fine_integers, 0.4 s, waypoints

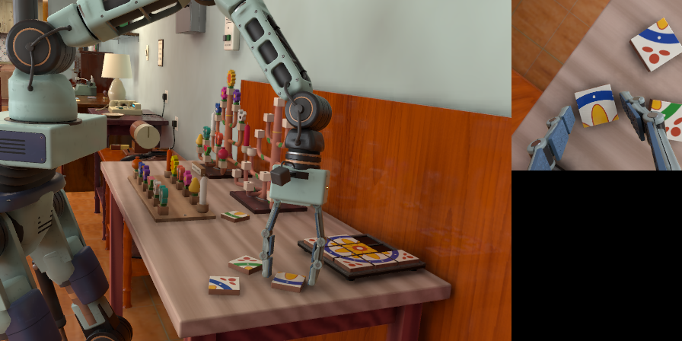R 564 -152 28, -4 -17 -98, -98 17 1, 70. Camera 569 -1005 379, -9 98 -20, 99 10 6
56351,-15178,2825,19289,-22964,1641,6980

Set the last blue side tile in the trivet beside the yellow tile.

56368,-15236,2730,19454,-22956,1583,4579
